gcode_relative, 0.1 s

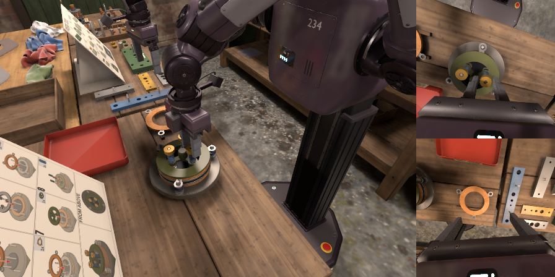R 427 -335 202, 0 1 -100, 19 -98 -1, 110. L 436 11 126, 0 0 -100, -19 98 0, 34. Base. Camera 574 424 537, -30 -68 -66, -90 44 -5

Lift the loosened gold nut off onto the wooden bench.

T2 G91 G1 X0.6 Y-0.6 Z-0.8 A0.0 B0.0 C2.4 S0.0
